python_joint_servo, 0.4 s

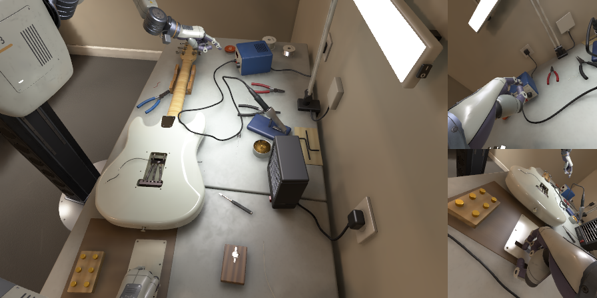R joints 73 45 -98 45 132 -81 -116, 565 -373 4, -1 1 -100, -26 97 1, 10, tips 18 29 106, 18 65 108, 6 44 65, -10 43 57, -21 41 52. L joints 46 99 -77 135 5 -63 105, 430 464 138, 32 20 -93, -79 -48 -37, 0, tips 33 -78 94, 29 -110 121, 5 -40 64, -10 -37 59, -22 -37 54. Torso joints 638. Base. Camera 791 -405 716, -19 58 -79, 95 31 0
right.servo_j([1.272, 0.786, -1.713, 0.791, 2.308, -1.410, -2.018])
right.gripper.move(0.010)
right.move_thumb(0.018, 0.029, 0.106)
right.move_index(0.018, 0.065, 0.108)
right.move_middle(0.006, 0.044, 0.065)
right.move_ring(-0.010, 0.043, 0.057)
right.move_little(-0.021, 0.041, 0.052)
left.servo_j([0.804, 1.720, -1.346, 2.359, 0.086, -1.107, 1.836])
left.gripper.move(0.000)
left.move_thumb(0.033, -0.078, 0.094)
left.move_index(0.029, -0.110, 0.121)
left.move_middle(0.005, -0.040, 0.064)
left.move_ring(-0.010, -0.037, 0.059)
left.move_little(-0.022, -0.037, 0.054)
torso.move(0.638)
base.move(0.000, 0.000, 0.000)

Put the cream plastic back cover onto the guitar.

right.servo_j([1.331, 0.838, -1.694, 0.870, 2.282, -1.446, -1.956])
right.gripper.move(0.000)
right.move_thumb(0.018, 0.033, 0.105)
right.move_index(0.018, 0.061, 0.106)
right.move_ring(-0.011, 0.043, 0.057)
right.move_little(-0.021, 0.041, 0.053)
left.move_thumb(0.033, -0.078, 0.095)
left.move_index(0.029, -0.111, 0.121)
